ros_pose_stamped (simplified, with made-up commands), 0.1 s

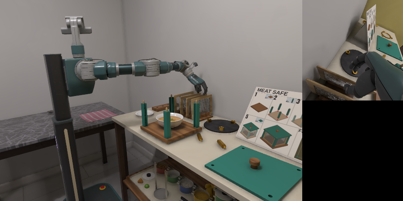R 762 -345 193, 30 1 -95, -1 -100 -1, 42, tips 15 18 125, 24 75 125, 7 75 126, -10 40 66, -21 39 59. Base. Camera -256 -1238 476, 54 81 -24, 82 -56 -5
pose: {position: {x: 0.7616, y: -0.3447, z: 0.1934}, orientation: {x: -0.988, y: 0.003, z: -0.151, w: 0.004}}
gripper: {position: 0.0420}
thumb: {thumb_x: 0.0151, thumb_y: 0.0182, thumb_z: 0.1246}
index: {index_x: 0.0237, index_y: 0.0752, index_z: 0.1254}
middle: {middle_x: 0.0068, middle_y: 0.0752, middle_z: 0.1256}
ring: {ring_x: -0.0098, ring_y: 0.0400, ring_z: 0.0661}
little: {little_x: -0.0211, little_y: 0.0388, little_z: 0.0595}
base: {forward: 0.0000, left: 0.0000, turn_left: 0.000}

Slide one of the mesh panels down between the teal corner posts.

pose: {position: {x: 0.7675, y: -0.3442, z: 0.1920}, orientation: {x: -0.987, y: 0.002, z: -0.159, w: 0.002}}
gripper: {position: 0.0415}
thumb: {thumb_x: 0.0152, thumb_y: 0.0183, thumb_z: 0.1246}
index: {index_x: 0.0236, index_y: 0.0753, index_z: 0.1254}
middle: {middle_x: 0.0068, middle_y: 0.0749, middle_z: 0.1256}
ring: {ring_x: -0.0098, ring_y: 0.0401, ring_z: 0.0658}
little: {little_x: -0.0213, little_y: 0.0393, little_z: 0.0591}
